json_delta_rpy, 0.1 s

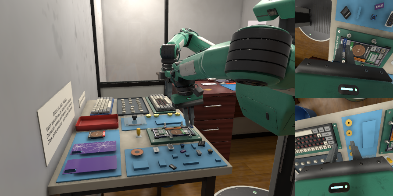R 459 -236 117, 0 0 -100, -2 100 0, 36. L 432 17 63, -15 3 -99, 99 2 -15, 8. Base. Camera 692 735 377, -12 -95 -27, -99 13 -1

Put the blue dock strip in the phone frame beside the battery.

{"right": {"position": {"x": -0.1, "y": -0.3, "z": 0.0}}, "left": {"position": {"x": -1.3, "y": -4.4, "z": -5.1}, "rotation": {"roll": 0.1, "pitch": 0.6, "yaw": -0.1}, "grip": 0.05}}
